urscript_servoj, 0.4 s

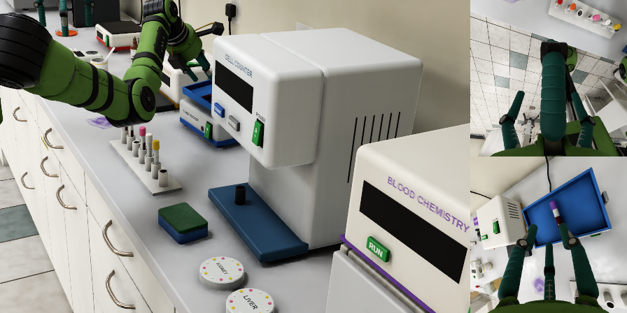R joints 52 14 -14 75 2 -87 -141, 702 -300 173, 60 -25 -76, -51 -85 -12, 42. L joints 111 2 -89 71 -70 98 -109, 468 -57 307, 0 0 -100, 0 -100 0, 102. Torso joints 804. Camera -713 -795 644, 87 25 -43, 29 -96 4
servoj([0.9055, 0.2432, -0.2458, 1.3011, 0.0351, -1.5249, -2.4631]) # right
rq_move(149) # right
servoj([1.9405, 0.0283, -1.5567, 1.2363, -1.2299, 1.7114, -1.9068]) # left
rq_move(0) # left
set_torso([0.804])

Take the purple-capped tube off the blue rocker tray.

servoj([1.0652, 0.2148, -0.1894, 1.0282, 0.0867, -1.6055, -2.4389]) # right
